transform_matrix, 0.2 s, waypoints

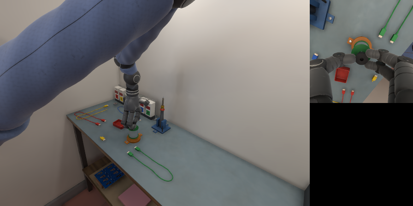R 393 -703 872, 0 -1 -100, -76 65 0, 19, tips 0 -24 158, 15 18 160, -15 18 160. Base. Camera -292 -547 1354, 83 -33 -45, -35 -94 4
matrix: -0.649 -0.761 0.000 0.393 -0.761 0.649 -0.007 -0.703 0.006 -0.005 -1.000 0.872; gripper: 0.019; thumb: 0.000 -0.024 0.158; index: 0.015 0.018 0.160; middle: -0.015 0.018 0.160
base: 0.000 0.000 0.000

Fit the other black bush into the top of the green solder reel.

matrix: -0.648 -0.761 -0.001 0.394 -0.761 0.648 -0.007 -0.703 0.006 -0.004 -1.000 0.868; gripper: 0.005; thumb: 0.000 -0.019 0.156; index: 0.015 0.015 0.158; middle: -0.015 0.015 0.159
